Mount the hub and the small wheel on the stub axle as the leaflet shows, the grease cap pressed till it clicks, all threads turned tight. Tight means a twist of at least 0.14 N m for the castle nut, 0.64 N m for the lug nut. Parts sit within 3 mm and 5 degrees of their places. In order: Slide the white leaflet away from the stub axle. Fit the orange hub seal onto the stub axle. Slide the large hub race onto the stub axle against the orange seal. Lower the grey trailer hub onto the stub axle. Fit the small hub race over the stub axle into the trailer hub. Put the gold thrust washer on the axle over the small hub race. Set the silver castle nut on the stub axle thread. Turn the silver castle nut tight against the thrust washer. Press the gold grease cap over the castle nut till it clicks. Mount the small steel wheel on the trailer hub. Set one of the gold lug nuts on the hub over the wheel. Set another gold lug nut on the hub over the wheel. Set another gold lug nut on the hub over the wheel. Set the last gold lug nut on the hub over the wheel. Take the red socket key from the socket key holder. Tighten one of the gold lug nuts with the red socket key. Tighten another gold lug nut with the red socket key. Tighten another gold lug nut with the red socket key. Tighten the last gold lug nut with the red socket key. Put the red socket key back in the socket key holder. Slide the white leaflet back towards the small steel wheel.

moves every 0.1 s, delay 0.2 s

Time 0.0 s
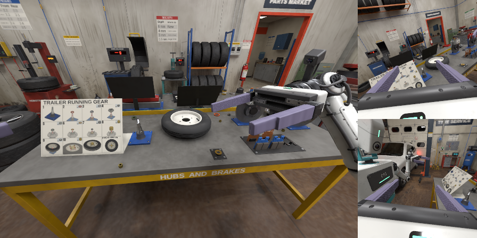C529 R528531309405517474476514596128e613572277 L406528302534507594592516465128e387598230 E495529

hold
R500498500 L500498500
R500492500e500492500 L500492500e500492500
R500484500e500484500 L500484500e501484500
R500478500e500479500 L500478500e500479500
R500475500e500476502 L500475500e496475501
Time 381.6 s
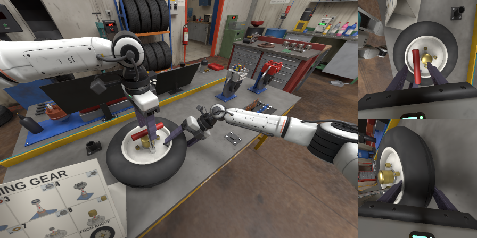C543 R494625335430571491571570509094e594558291 L472580322497600501427497568066e406517290 E500543

L500500500499444500500e501493498
L500500500500443500500
L500500499500443500500
L500500500500443500500e499491496
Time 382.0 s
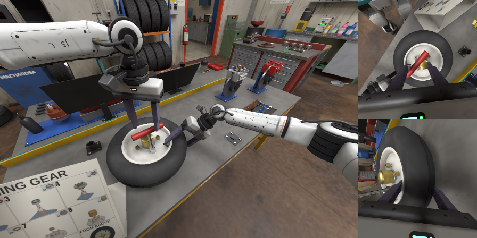C543 R494625335430571491571570509094e594558291 L472578321497600498400497504066e407514289 E500543

L501500500500443500500
L501500500500443500500
L500500500500443500500e498491495
L500500500500443500500
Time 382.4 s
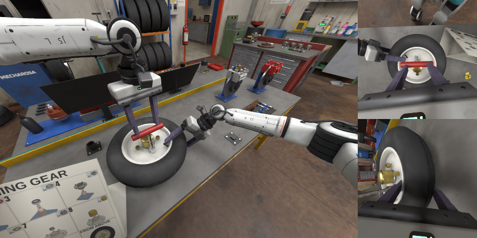C543 R494625335430571491571570509094e594558291 L472578321500600497433497426066e407510288 E500543

L501500500500443500500
L501500500500443500500e499488493
L500500500500443500500
L500500501500443500500
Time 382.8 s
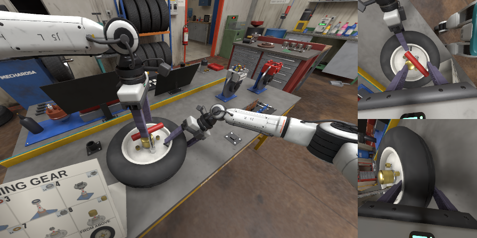C543 R494625335430571491571570509094e594558291 L473578321502600498525497403066e406505285 E500543

L500500501500443500500
L500500500500443500500e504485493
L500500500501443500500
L500500501500443500500
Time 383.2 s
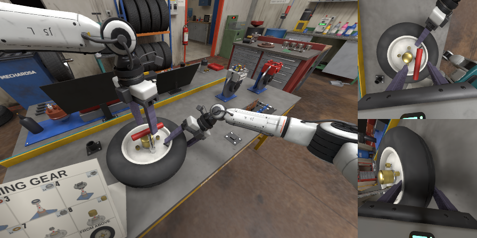C543 R494624335430571491571570509094e594558291 L472578322503600500590497457066e407500282 E500543

L500500501500443500500
L500499501500443500500e511482493
L500500500500443500500
L500500500500443500500
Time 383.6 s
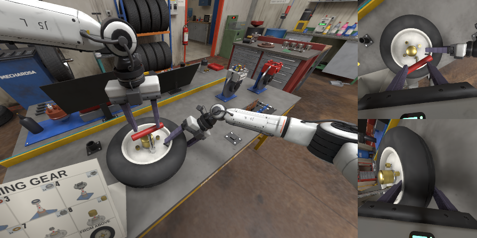C543 R494625335430571491571570509094e594558291 L473578322502600503595497531066e409495280 E500543

L499500500500443500500e510490496
L499499500500445500500
L500500500500456500500
L500500500500469500500
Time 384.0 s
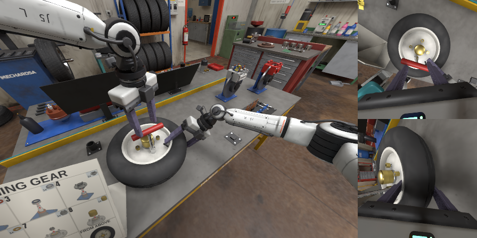C543 R494625335430571491571570509094e594558291 L472578322499600503538497593066e414489278 E500543

L499500500500483500500
hold
hold
hold
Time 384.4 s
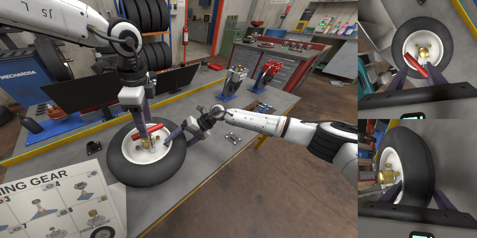C543 R494625335430571491571570509094e594558291 L472578322498600503498497600066e418485276 E500543

L501508499498500499500
L502517498497500498500
L501522499
L500521500499502500460
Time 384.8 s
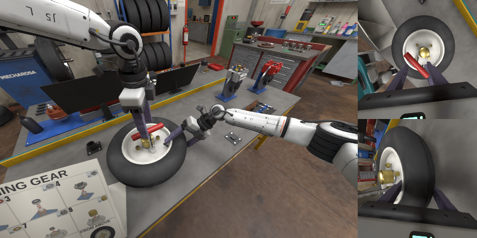C543 R494625335430571491571570509094e594558291 L472581322499600501498499600066e418486277 E500543

L500512500500512500460
L500503500500524500460
L500499500500537501500
L499499500499546502460
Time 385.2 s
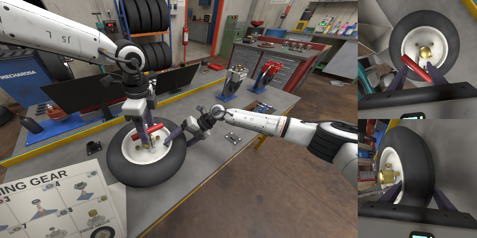C543 R494625335430571491571570509094e594558291 L473587321500600500517500598054e417491280 E500543

L499499500499550502467
L499499500499550501500
L500499500499550501500
L500498500499551501500
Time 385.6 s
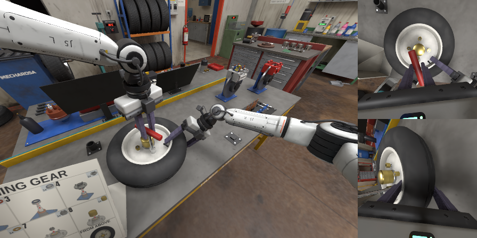C543 R494625335430571491571570509094e594558291 L472587321497600500573502569022e415495283 E500543

L500498500499551502500
L499498500499551502500
L499499500499551501500e496507502
L499499500499550502500
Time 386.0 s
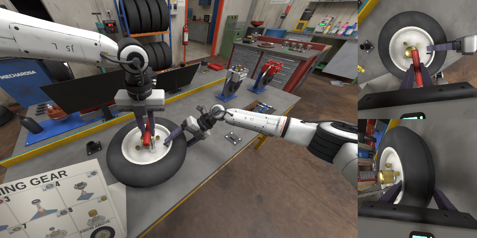C543 R494625335430571491571570509094e594558291 L472587321495600501600505498021e412500285 E500543

L499499500499550503500
L499499501499551502500
L499500501499551502500
L500500500499551502500e497506501
